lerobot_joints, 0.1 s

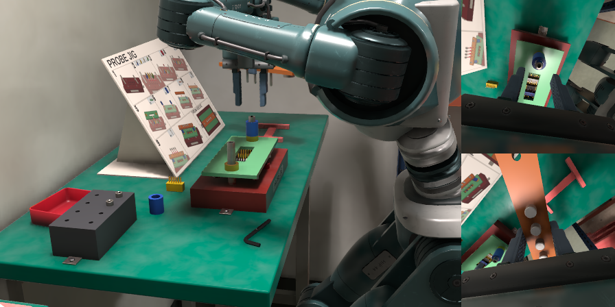R joints 90 79 -69 125 103 -107 -103, 333 -329 199, 0 0 -100, -47 -88 0, 40. L joints 102 -8 -88 93 -78 90 11, 310 -130 164, 0 1 -100, -100 0 0, 44. Torso joints 332. Base. Camera 38 1051 456, 25 -91 -32, -97 -25 -3
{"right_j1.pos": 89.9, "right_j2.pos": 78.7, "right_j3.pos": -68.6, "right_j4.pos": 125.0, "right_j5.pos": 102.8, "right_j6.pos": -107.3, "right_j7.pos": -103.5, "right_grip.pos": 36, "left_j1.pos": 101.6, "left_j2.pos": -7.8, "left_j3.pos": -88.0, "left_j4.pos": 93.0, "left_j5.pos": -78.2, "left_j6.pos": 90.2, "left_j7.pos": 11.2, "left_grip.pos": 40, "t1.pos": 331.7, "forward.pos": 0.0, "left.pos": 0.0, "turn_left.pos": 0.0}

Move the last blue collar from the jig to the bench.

{"right_j1.pos": 89.9, "right_j2.pos": 78.7, "right_j3.pos": -68.6, "right_j4.pos": 125.0, "right_j5.pos": 102.9, "right_j6.pos": -107.3, "right_j7.pos": -103.5, "right_grip.pos": 27, "left_j1.pos": 100.9, "left_j2.pos": -8.7, "left_j3.pos": -88.7, "left_j4.pos": 92.6, "left_j5.pos": -79.1, "left_j6.pos": 89.2, "left_j7.pos": 11.7, "left_grip.pos": 40, "t1.pos": 331.8, "forward.pos": -0.2, "left.pos": 0.2, "turn_left.pos": 0.0}
